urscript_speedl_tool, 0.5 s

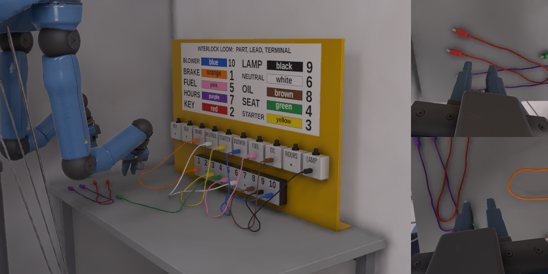R -292 489 1978, -31 78 54, 87 0 50, 24. L -444 461 2129, 23 97 10, 41 0 -91, 24. Base. Camera 596, 0 18 98, 100 2 0

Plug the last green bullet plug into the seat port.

speedl(in_tool([-0.054, -0.053, 0.096, 0.22, 0.00, -0.27]), a=5) # right
rq_move(190) # right
speedl(in_tool([0.000, 0.000, 0.000, 0.00, 0.00, 0.00]), a=5) # left
rq_move(189) # left
set_base([0.000, 0.000, 0.000])
